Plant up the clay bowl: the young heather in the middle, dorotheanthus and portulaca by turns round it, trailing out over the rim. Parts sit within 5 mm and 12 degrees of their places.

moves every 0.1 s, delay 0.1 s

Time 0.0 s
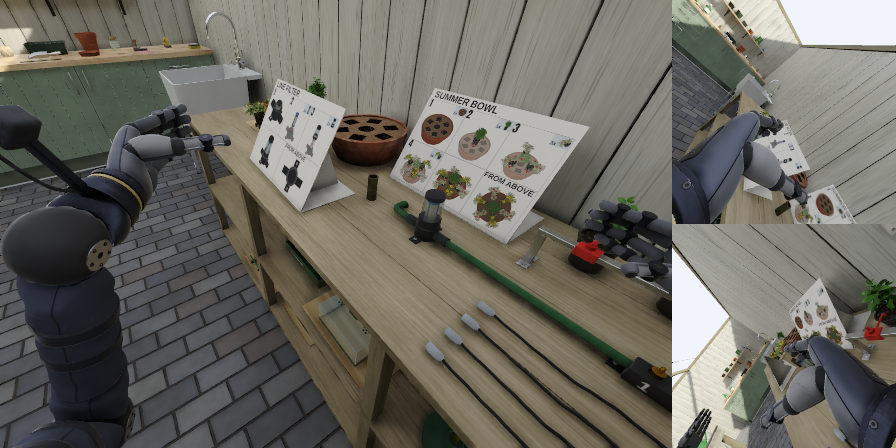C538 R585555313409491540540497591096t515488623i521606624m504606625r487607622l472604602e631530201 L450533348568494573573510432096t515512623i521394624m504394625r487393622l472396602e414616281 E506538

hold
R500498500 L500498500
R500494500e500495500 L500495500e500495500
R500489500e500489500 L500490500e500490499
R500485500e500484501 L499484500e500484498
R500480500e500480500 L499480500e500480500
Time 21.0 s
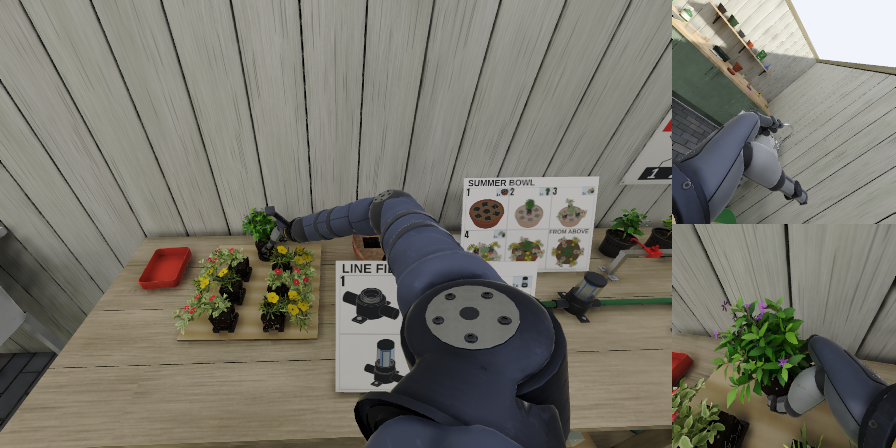C538 R442654422433574499499500600035t515512624i515579625m506544567r490540560l479541554e526576354 L368533243470494595595510530096t515512623i521394624m504394625r487393622l472396602e408616179 E445538

R500499500m500500497r500501497l500500498
R500494500
R501488500m500500497r500501498l500501498
R501478500
R501470500
R500463500m500501499r499502499
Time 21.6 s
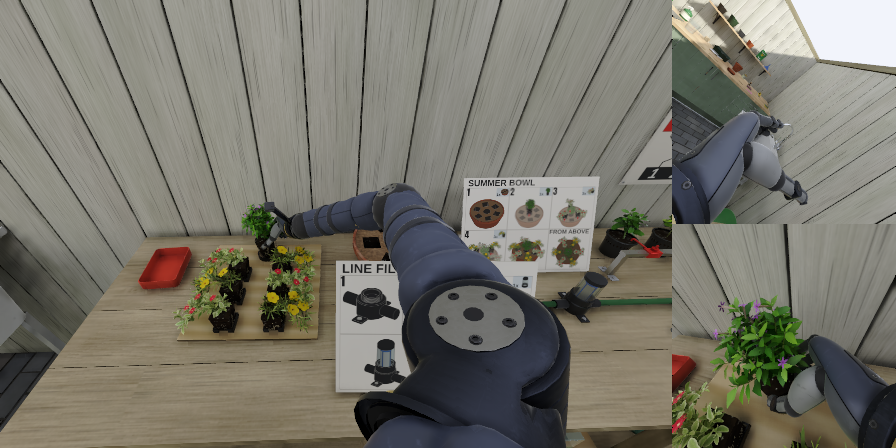C538 R442649422433574499499500600035t515512624i515579625m506544563r490542556l478541551e528572355 L368533243470494595595510530096t515512623i521394624m504394625r487393622l472396602e408616178 E445538

R500460500e507468505
R501460500e508467503
R503461499e513474501
R513461498
R526463497500499501500e538486495
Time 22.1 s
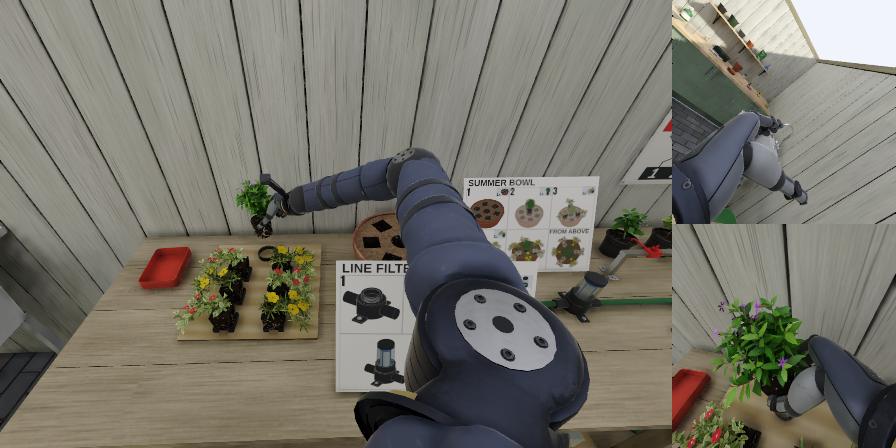C538 R443628422433574499499500600035t515512624i515579625m506545562r489543556l478542551e533557356 L368533243470494595595510530096t515512623i521394624m504394625r487393622l472396602e408616179 E445538

R539473496
R547484495
R550492494500499502500
R551496494
R552496495
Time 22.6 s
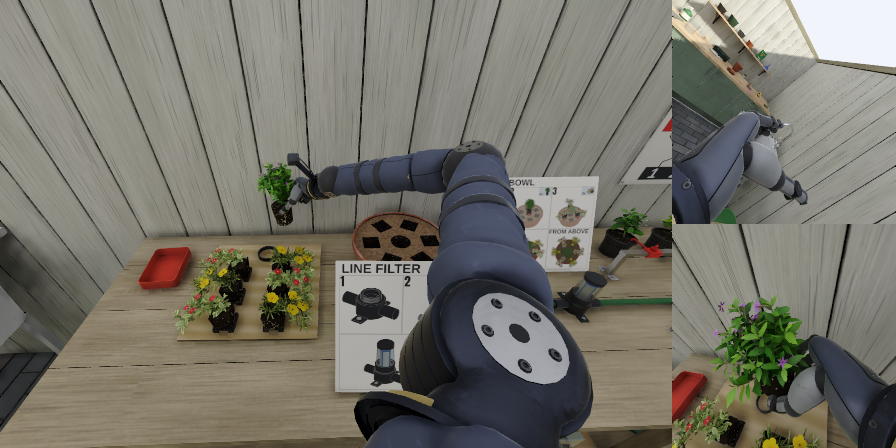C538 R463615420432573499498500600035t515512624i515579625m506545562r489543556l478542551e557553351 L368533243471494595595510530096t515512623i521394624m504394625r487393622l472396602e408616179 E445538

R552496495
R552497495500499501500
R548498495500499502500
R529498496
R509499498
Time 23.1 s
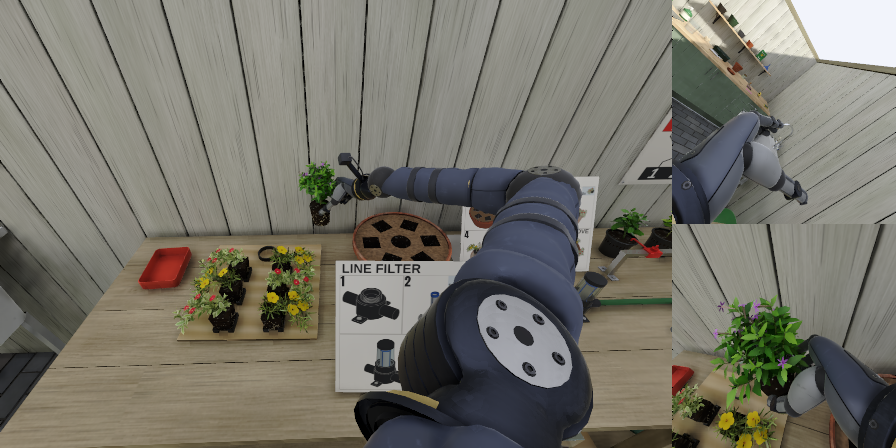C538 R489614418431572499498500600035t515512624i515579625m506545562r489543556l478542551e579558338 L368533243471494595595510530096t515512623i521394624m504394625r487393622l472396602e408616179 E445538

hold
hold
hold
hold
hold
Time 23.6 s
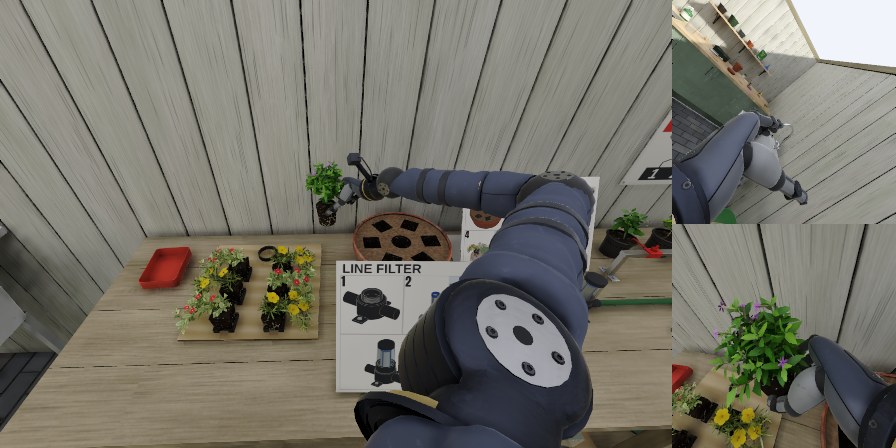C538 R494614417430572498497500600035t515512624i515579625m506545562r489543556l478542551e581558337 L368533243470494595595510530096t515512623i521394624m504394625r487393622l472396602e408616178 E445538

R501499499
hold
R500500500
hold
hold
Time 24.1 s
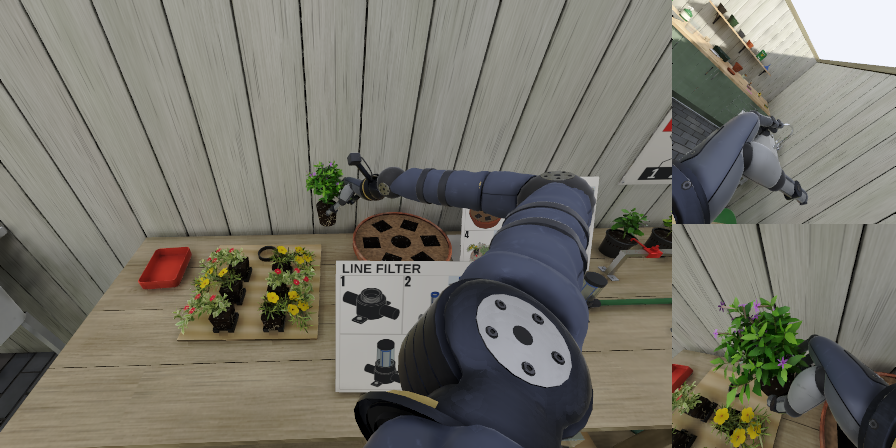C538 R494614417430572498497500600035t515512624i515579625m506545562r489543556l478542551e581558337 L368533243470494595595510530096t515512623i521394624m504394625r487393622l472396602e408616179 E445538

hold
R501499500
R503500500500501500500
R506501500500502500500
R508502500500502500500e503496499
R510503501500503500500e502494499
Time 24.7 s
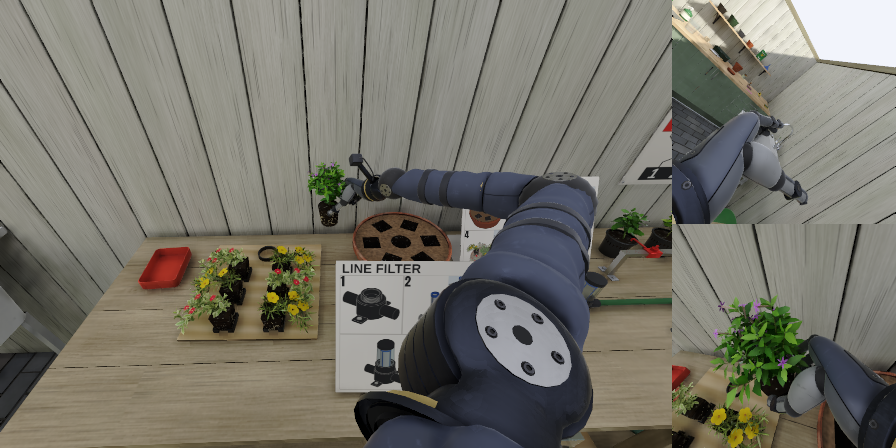C538 R495614418430572499499500600035t515512624i515579625m506545562r489543556l478542551e581558336 L368533243470494595595510530096t515512623i521394624m504394625r487393622l472396602e408616179 E445538

R511503501500503500500e503495498
R512501502500503501500e504495498
R513502501500503501500e504494498
R513502500500503500500e505493497
R512501500500503500500e503491497 Le500500500
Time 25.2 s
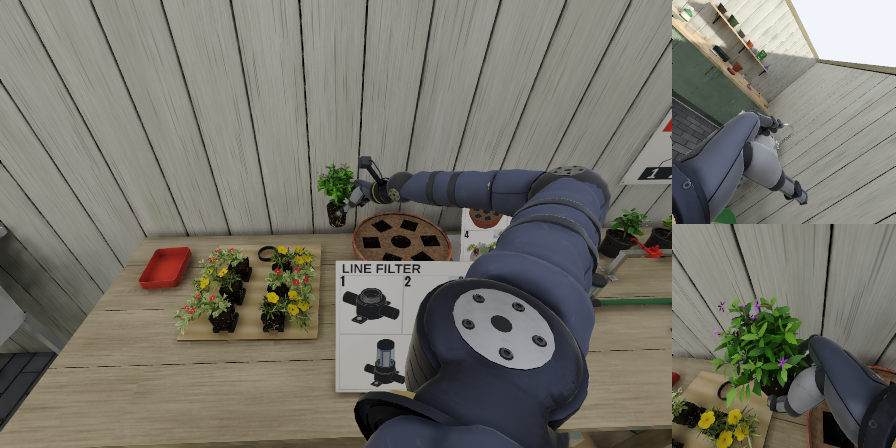C538 R502616419430571503505500600035t515512624i515579625m506545562r489543556l478542551e583555335 L368533243470494595595510530096t515512623i521394624m504394625r487393622l472396602e408616179 E445538

R512500500e501490497
R510499499500501500500e501490498
R508498499e500489499
R507499499500501500500e498488501
R506499499e497486501
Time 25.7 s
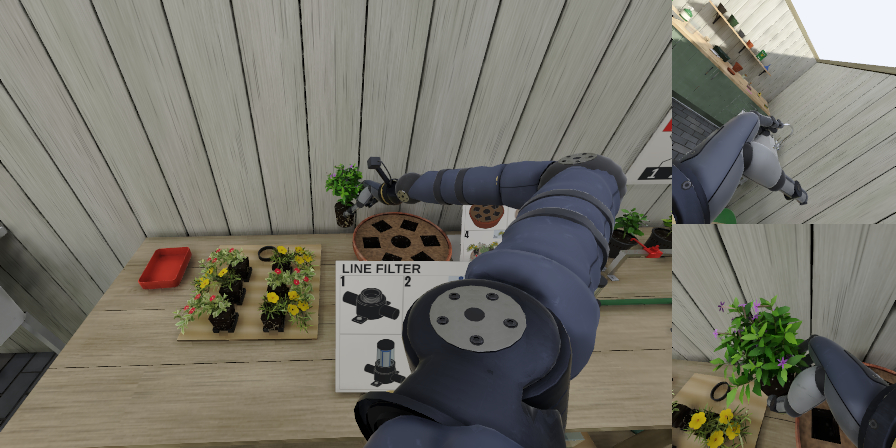C538 R507616419430571505508500600035t515512624i515579625m506545562r489543556l478542551e584550334 L368533243470494595595510530096t515512623i521394624m504394625r487393622l472396602e408616179 E445538

R504499499e496487501
R503499499500500501500e496487502 Le500500501
R504498499e495486502 Le501501501
R504499499e493487501
R502498500500500500500e494488503 Le502500499
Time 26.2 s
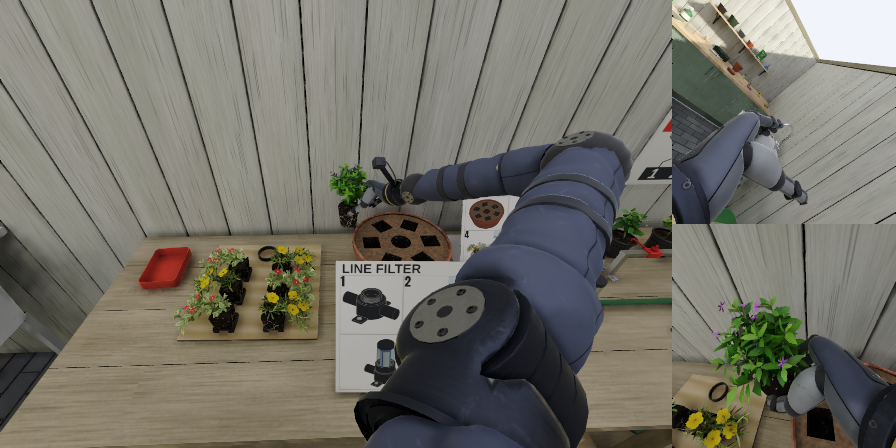C538 R510615418429571506508500600035t515512624i515579625m506545562r489543556l478542551e582543335 L368534243470494595595510530096t515512623i521394624m504394625r487393622l472396602e408616179 E445538

R501499499e493489502
R502499498e496492500
R503498497500499500500e501497498
R505497497e502498498
R505497496500498501500e502496497
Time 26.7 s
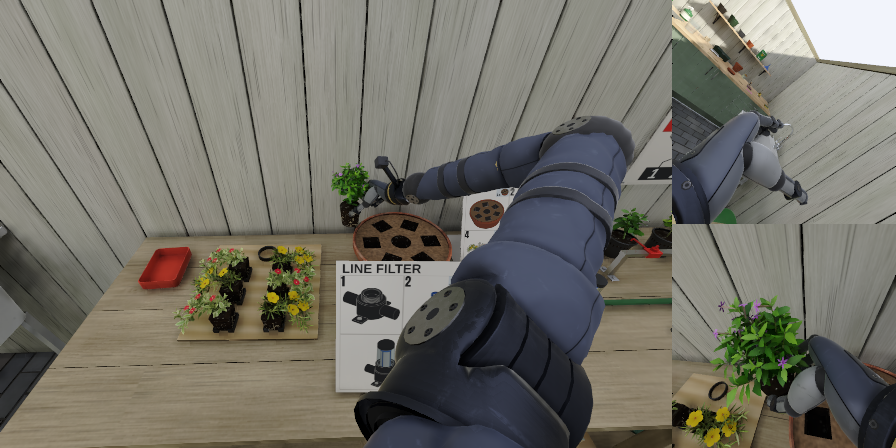C538 R511615418430571505508500600035t515512624i515579625m506545562r489543556l478542551e580538335 L368533243470494595595510530096t515512623i521394624m504394625r487393622l472396602e409616179 E445538

R505497495500498501500e502495497
R503497494500498500500t500518498e502495497
R501496492500496500500e502495497
R500497490500495501500e501494497
R498498489500495501500e500495498
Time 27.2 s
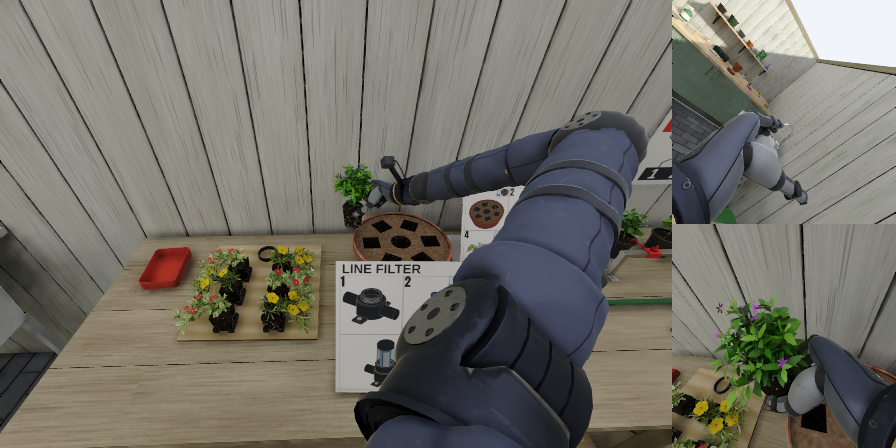C538 R513613414429570502502500600035t514512624i515579625m506545562r489543556l478542551e581536334 L368534243470494595595510530096t515512623i521394624m504394625r487393622l472396602e409616179 E445538

R496499490500495501500e500497499
R497499493e500497499
R499500497500499500500e500499500
hold
Rt503518498
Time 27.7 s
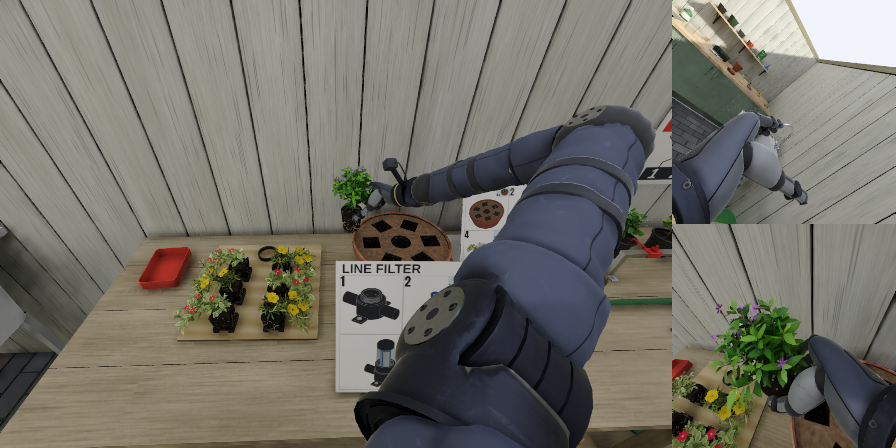C538 R512613411428569498497500600035t514512624i515579625m506545562r489543556l478542551e582534333 L368533243470494595595510530096t515512623i521394624m504394625r487393622l472396602e408616179 E445538

hold
R505499500
R517499501
R531499502
R541499501499499500500
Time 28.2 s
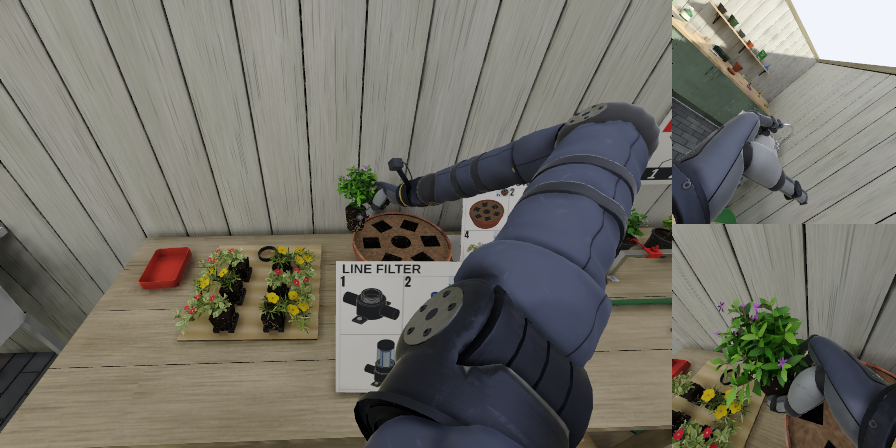C538 R515613411428569498497500600035t515512625i515579625m506545562r489543556l478542551e582533333 L368534243470494595595510530096t515512623i521394624m504394625r487393622l472396602e409616179 E445538

R546499501
R548500501500500500500e504496494
R547502501
R544506500
R538512500
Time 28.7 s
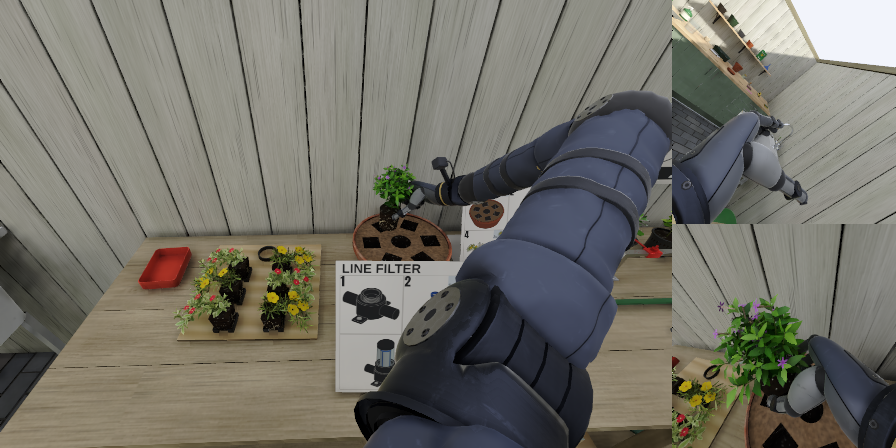C538 R541613412428569497496500600035t515512625i515579625m506545562r489543556l478542551e583529330 L368533243470494595595510530096t515512623i521394624m504394625r487393622l472396602e408616179 E445538

R526517501
R514517501
R505510500
hold
R500499499
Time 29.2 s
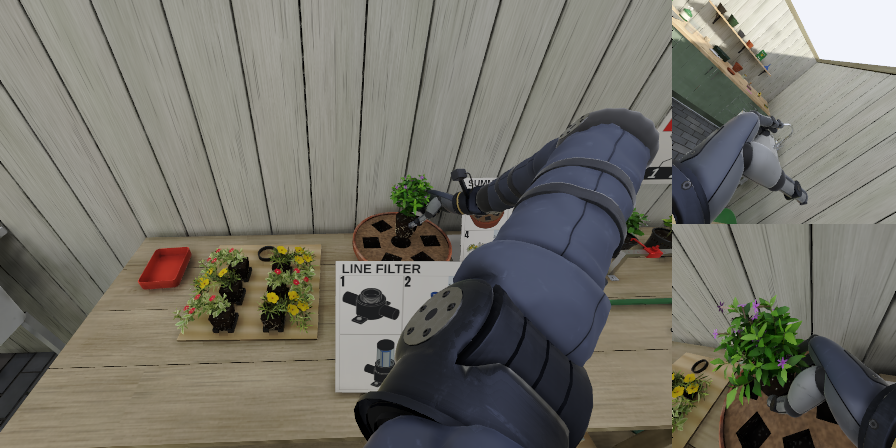C538 R551620412428569497496500600035t515512625i515579625m506545562r489543556l478542551e582535332 L368533242470494595595510530096t515512623i521394624m504394625r487393622l472396602e408616179 E445538

hold
R500504502500498500500
R500517507501493501500
R500526509501490501500
R499526505500493501500
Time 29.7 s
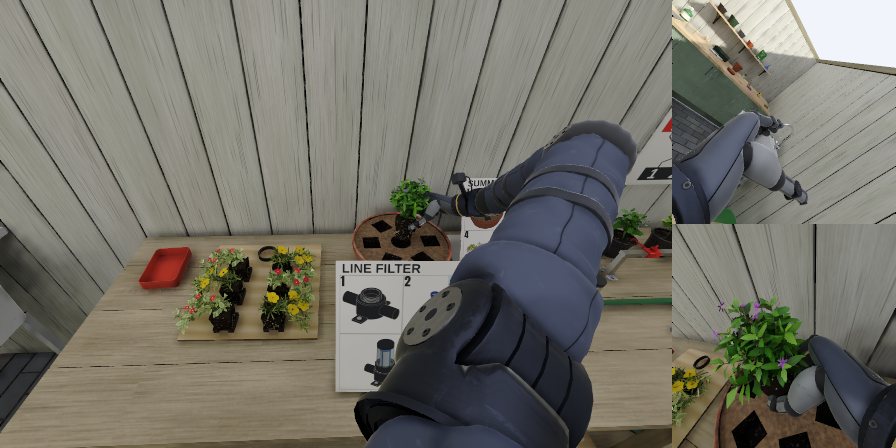C538 R551625414428569493489499599035t515512625i515579625m506545562r489543556l478542551e581539335 L368533243470494595595510530096t515512623i521394624m504394625r487393622l472396602e408616179 E445538

R500521501
R500519499
R500518499
R500518499
R500517500
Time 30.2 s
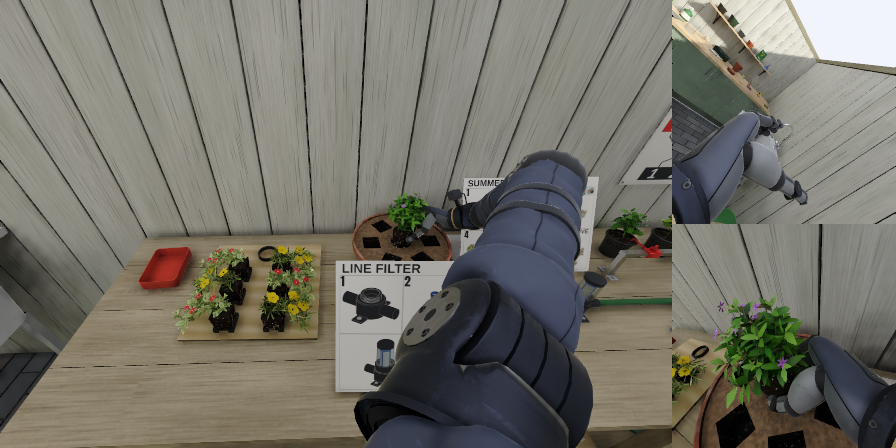C538 R551636414428568490485499599035t515512625i515579625m506545562r489543556l478542551e576551341 L368533243470494595595510530096t515512623i521394624m504394625r487393622l472396602e408616179 E445538

R500513500
R500507500
R500502499
R500500499
hold
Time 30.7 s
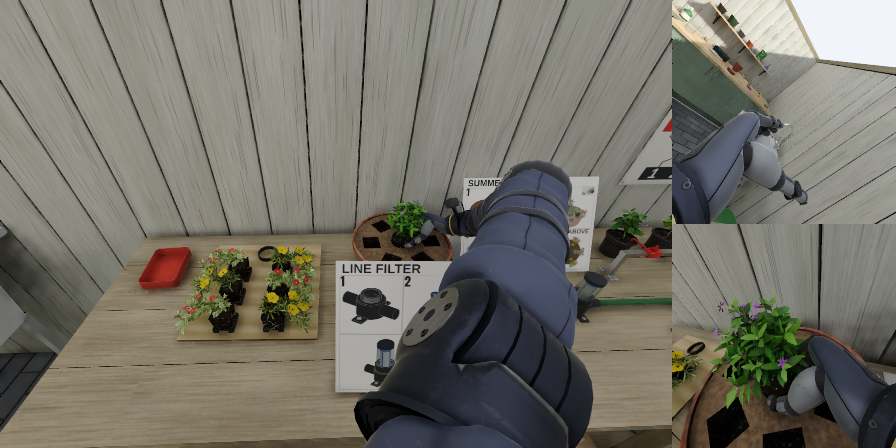C538 R551641414428568490485499599035t515512625i515579625m506545562r489543556l478542551e574556342 L368533243470494595595510530096t515512623i521394624m504394625r487393622l472396602e408616179 E445538

hold
hold
hold
R499499500
hold
hold
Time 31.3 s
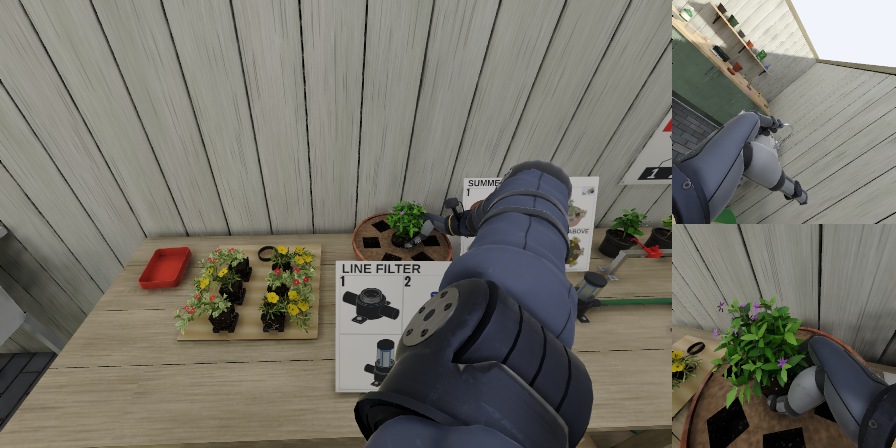C538 R551641414428568490486499599035t515512625i515579625m506545562r489543556l478542551e574556342 L368533243470494595595510530096t515512623i521394624m504394625r487393622l472396602e408616179 E445538

hold
Rt501511499i501489499
Rt500502500i500498500
Rt500499500i500501500
Rt500497500i500502500
Rt500497500i500503500
Rt500494500i500507500m500499502r500499501l500499501
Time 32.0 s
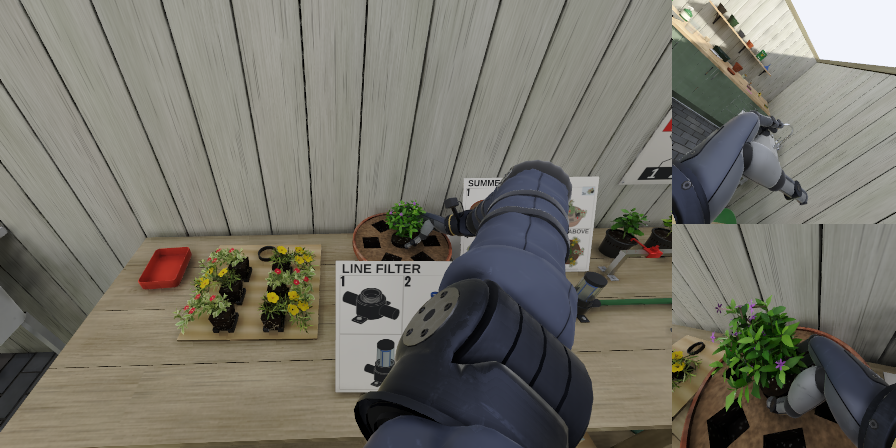C538 R551642414428568490486499599038t515510625i515581625m506545562r489543556l478542551e574556342 L368533243470494595595510530096t515512623i521394624m504394625r487393622l472396602e408616179 E445538

Rt500493500i500509500m500499506l500499504
Ri500507500m500498507r500498506l500499503
Rm500499507r500499504l501499505
Rm500500506r500499507l501499504
Rl501499504
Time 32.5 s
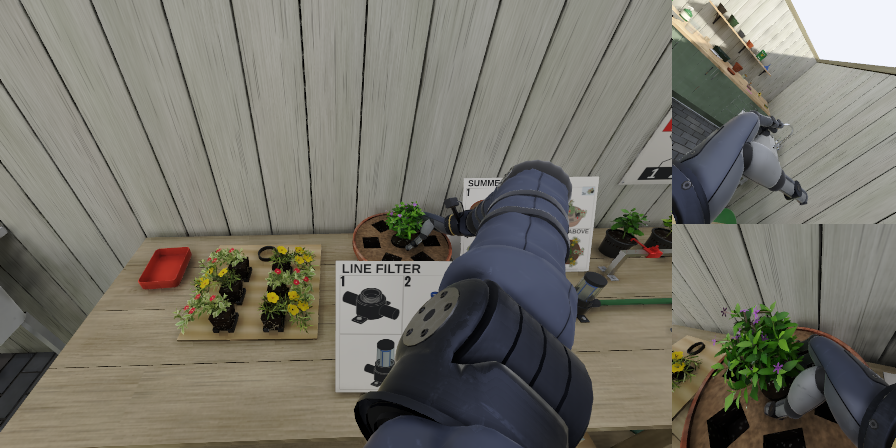C538 R551641414428568490486499599050t515502625i515591626m506543570r490541560l478540555e574556342 L368533243470494595595510530096t515512623i521394624m504394625r487393622l472396602e408616179 E445538

Rt500501500r500499503
Rr500500502
Rr500500501
hold
R502500500t500494500i500506500
R508498500m500500501
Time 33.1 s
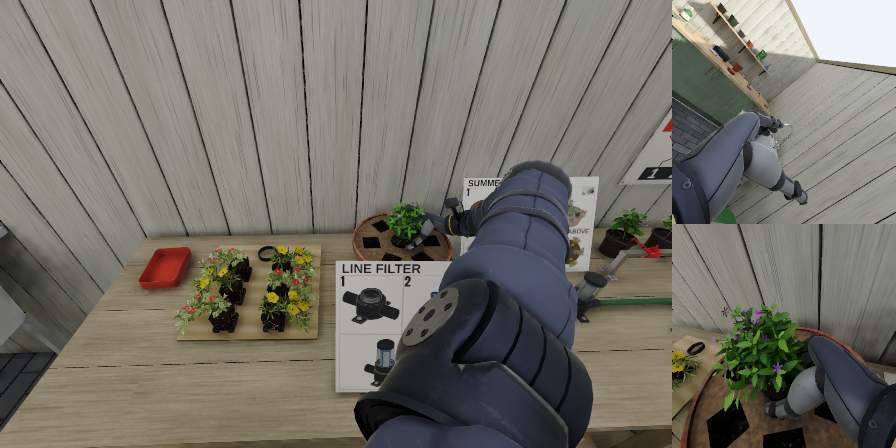C538 R551641414428568490485499599050t515502625i515591626m506543574r490541566l478539559e574556342 L368533243470494595595510530096t515512623i521394624m504394625r487393622l472396602e408616179 E445538

R516494500
R524485501
R529476501
R531467501
R531462500
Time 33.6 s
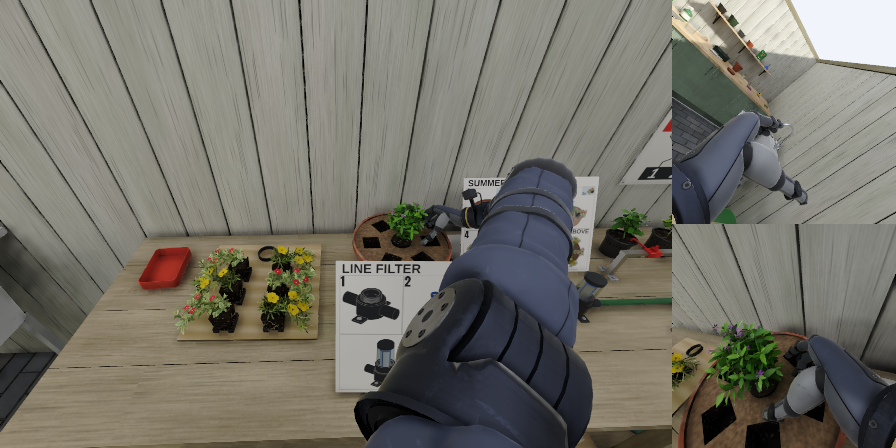C538 R563634415428568490486499599059t515496624i515597625m506543575r490541566l478539559e575555341 L368533243470494595595510530096t515512623i521394624m504394625r487393622l472396602e408616179 E445538

R528462500
R522469501
R511483501
hold
hold
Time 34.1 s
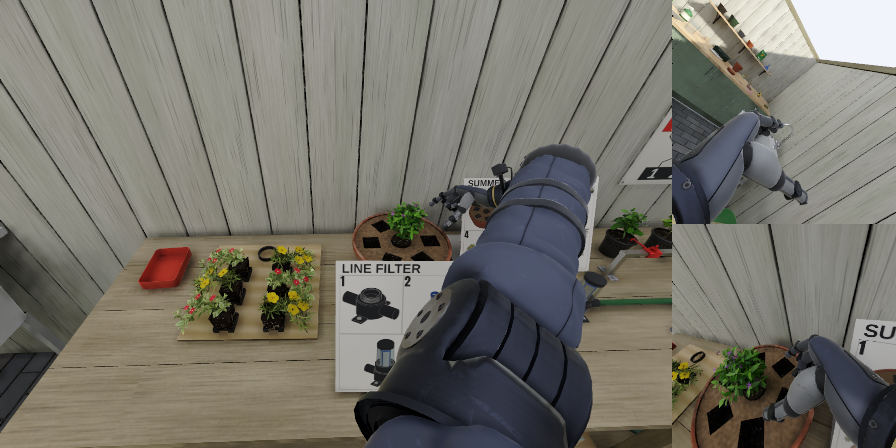C538 R574619415428569490486499599059t515496624i515597625m506543575r490541566l478539559e577549340 L368533243470494595595510530096t515512623i521394624m504394625r487393622l472396602e408616179 E445538

hold
Ri500501500
Rt500498500i502502500m500500508r500499503l501500501
Rt500496499i504505499m499506526r500497518l502496509
Rt501493499i505507499m498538546r498518546l500505534
Rt501493499i504506499m499560540r496549552l495535547
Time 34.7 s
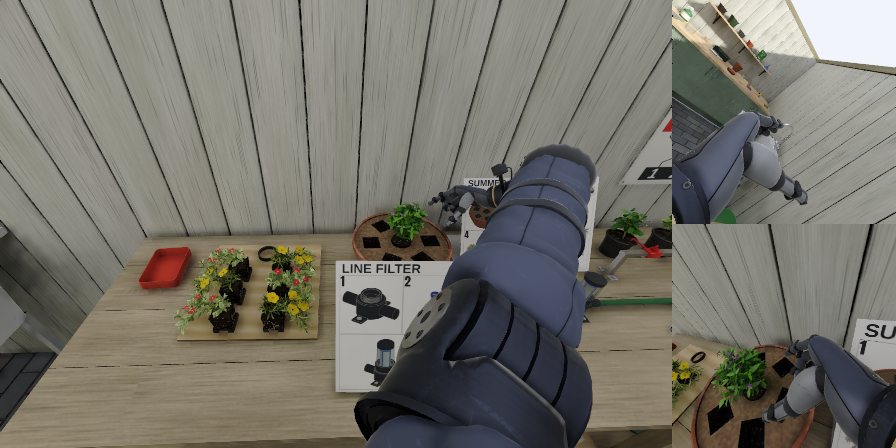C538 R573619415428568490486499599065t515493624i518601625m505545594r490537578l480536566e577549340 L368533243470494595595510530096t515512623i521394624m504394625r487393622l472396602e408616179 E445538

Rm501554520r498562534l492565532
Rm499525503
Rm499509499r501522499l498529495
Rr500510498l500509496
R500493495t499511501i500493501m499493500r500496499l500495502
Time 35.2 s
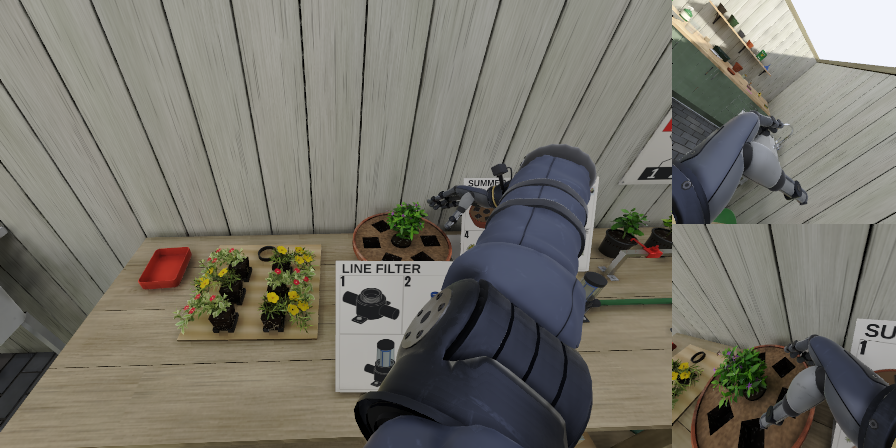C538 R573619415428568490485499599096t516488623i521605624m505603625r487601623l472599605e577549340 L368533243470494595595510530096t515512623i521394624m504394625r487393622l472396602e408616179 E445538

R499478483t499516501i500488501m500487500r500490499l500495503
R498464473i500490500m500488500r500489500
R496458469501500500500t500506500i500493499m500495500r500496500l500496502e510445473
R495464474t500504500i500503499m500498500r500496500e507457475
R497481487t500500501i500498500m500498500
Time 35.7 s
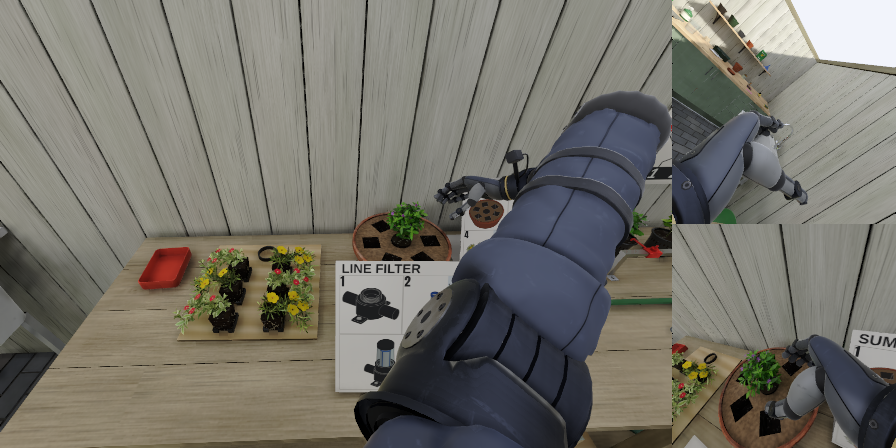C538 R572604404428568491486498599074t515503624i521592626m504592625r487593622l472594608e581530332 L368533243470494595595510530096t515512623i521394624m504394625r487393622l472396602e408616179 E445538

Rt500499500r500498500
R501502502
hold
hold
hold
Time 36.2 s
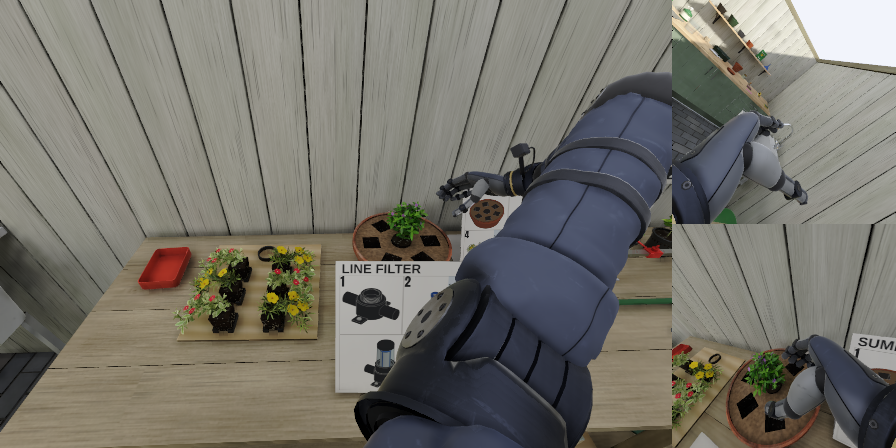C538 R572602402428568490486499599072t515503624i520590626m504590625r488591622l472592608e582524328 L368533243470494595595510530096t515512623i521394624m504394625r487393622l472396602e408616179 E445538

R500499498
hold
R500500500
hold
hold
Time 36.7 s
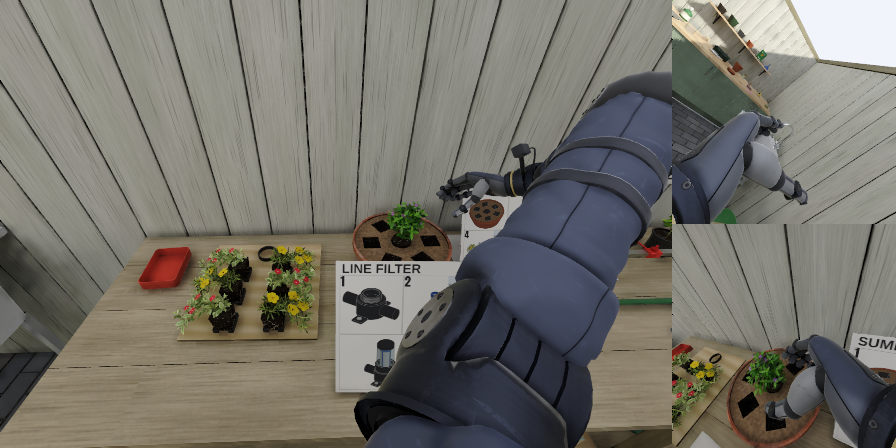C538 R572601402428568490486499599072t515503624i520590626m504590625r488591622l472592608e582524328 L368533243470494595595510530096t515512623i521394624m504394625r487393622l472396602e408616179 E445538

hold
hold
R499499502502500500500
R498498505504501499500
R497496507506502499500
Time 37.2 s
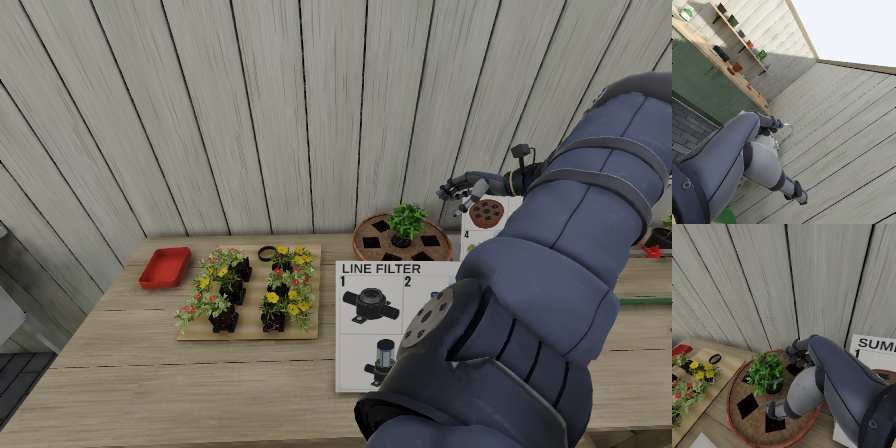C538 R572601402428569491486498599072t515503624i520590626m504590625r488591622l472592608e582524328 L368533243470494595595510530096t515512623i521394624m504394625r487393622l472396602e408616179 E445538

R495495509508502500500e507500492
R494494510510503500500e510502490
R494492512511504499500e511501488
R494491514512505498500e512502487
R493489514513506498500e514504485
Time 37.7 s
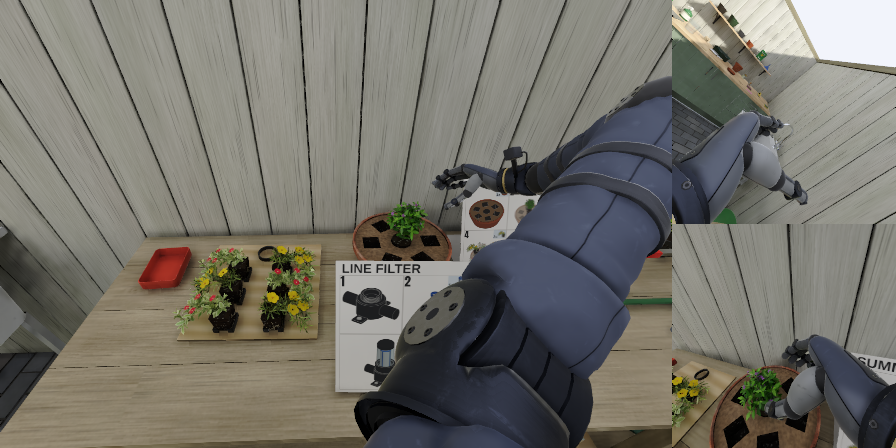C538 R569598409429570508491480598072t515503624i520590626m504590625r488591622l472592608e586524324 L368533243470494595595510530096t515512623i521394624m504394625r487393622l472396602e408616179 E445538

R492488514513507498500e515506483
R492486513513507498500e515508483
R493486512513507497500e516511482
R493486510511508497500e517514480
R493485508510509497500e518518479
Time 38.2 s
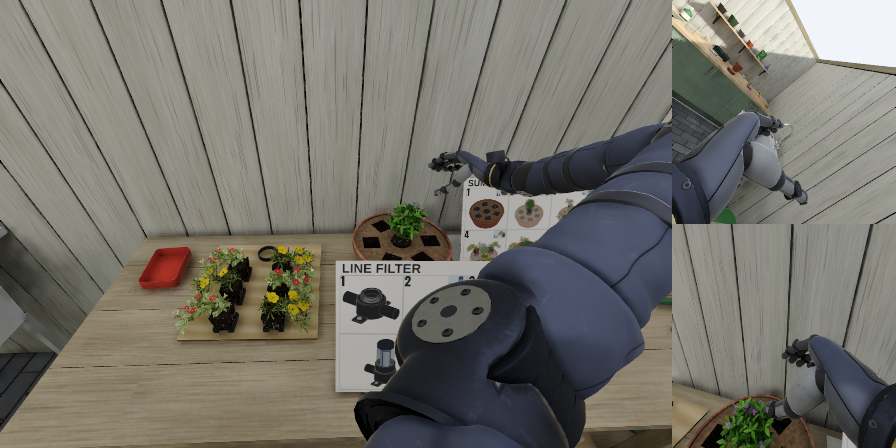C538 R565592417434568531501459591072t515503624i520590626m504590625r488591622l472592608e594528315 L368533243470494595595510530096t515512623i521394624m504394625r487393622l472396602e408616179 E445538

R492485505508508496500e517520479
R491485502507507496500
R492487500505507496500
R499494502499509497500
R504504503492511498500
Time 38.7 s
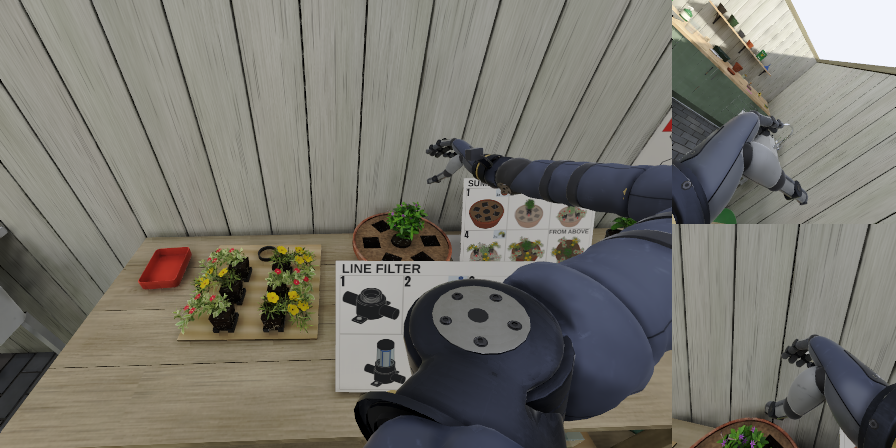C538 R562584420445567550511446584072t515503624i520590626m504590625r488591622l472592608e603540304 L368533243470494595595510530096t515512623i521394624m504394625r487393622l472396602e408616179 E445538

R504510501488509499500e504529496
R499512496486506500500e503528497
R493513490485502500500e501528498
R489512485485499501500e500526499
R485511481485495501500e499525499
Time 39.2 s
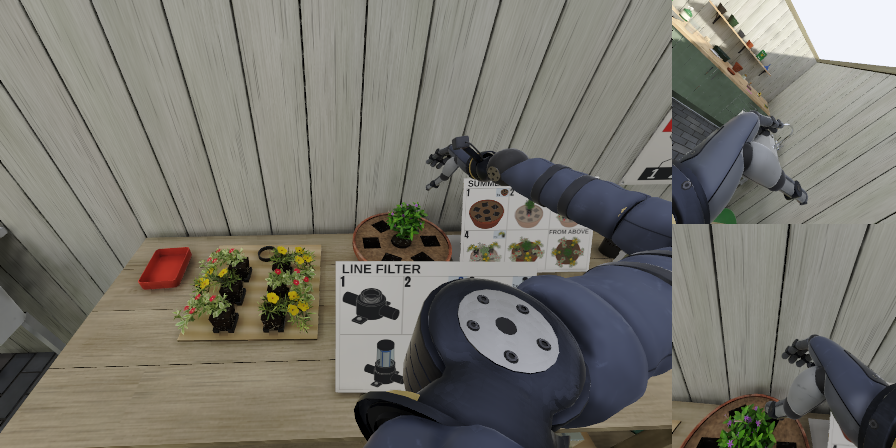C538 R561590418452578539521467592072t515503624i520590626m504590625r487591622l472592608e605556300 L368534243470494595595510530096t515512623i521394624m504394625r487393622l472396602e408616179 E445538

R483508480486492501500e498524500
R482505479487490501500e497522501
R482502478489489502500e496521502
R483500479491489502500e496518502
R485499480493489501500e496515503
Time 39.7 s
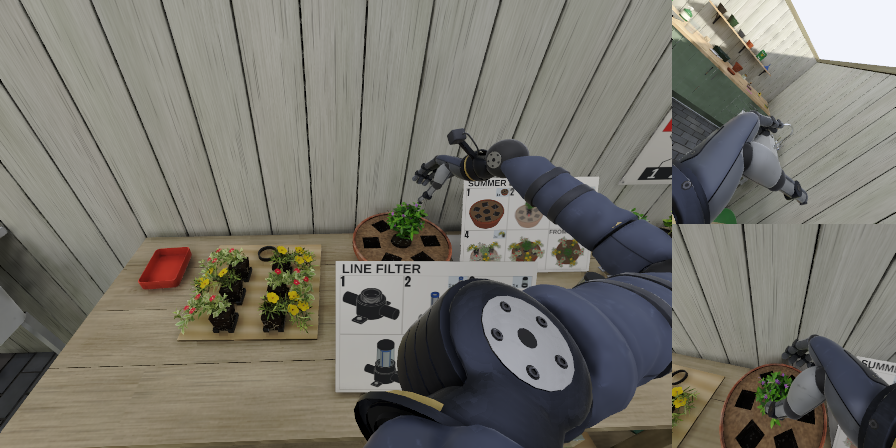C538 R551593405445583511506490599072t515503624i520590626m504590625r488591622l472592608e604568301 L368533243470494595595510530096t515512623i521394624m504394625r487393622l472396602e408616179 E445538

R487498482494490501500e496513503
R489498485495492501500e497510502
R492498489497493501500e497507503
R495499493498495501500e498505502
R498499496
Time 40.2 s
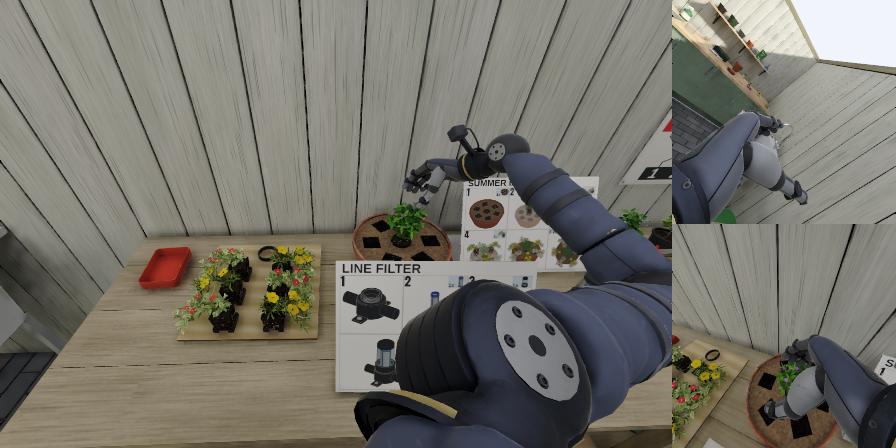C538 R546592397444583496491499600072t515503624i520590626m504590625r488591622l472592608e602574302 L368533243470494595595510530096t515512623i521394624m504394625r487393622l472396602e408616179 E445538

hold
hold
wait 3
R499501502
hold
hold
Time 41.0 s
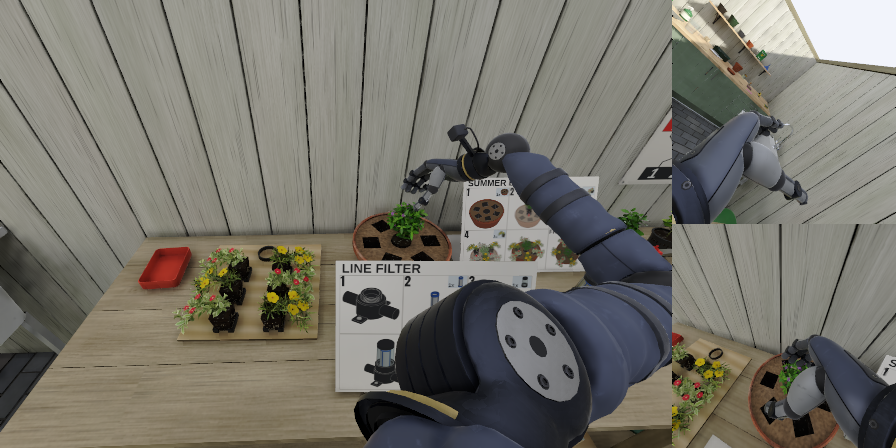C538 R545592396443582494489500599072t515503624i520590626m504590625r488591622l472592608e602575302 L368533243470494595595510530096t515512623i521394624m504394625r487393622l472396602e408616179 E445538

hold
R480508495501500495500
R458515489501501491500
R448518487501502489500e498487513
R448519488501502489500e494490520
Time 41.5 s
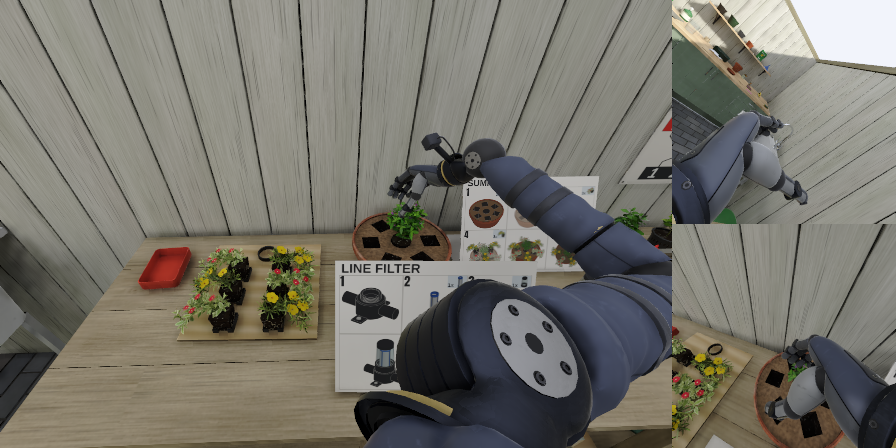C538 R534597393451587495490500600072t515503624i520590626m504590625r487591622l472592608e602572303 L368533243470494595595510530096t515512623i521394624m504394625r487393622l472396602e408616179 E445538

R449519488501502490500
R449520488501502490500
R449520488501502490500
R449519488500502489500
R449519488500502489500
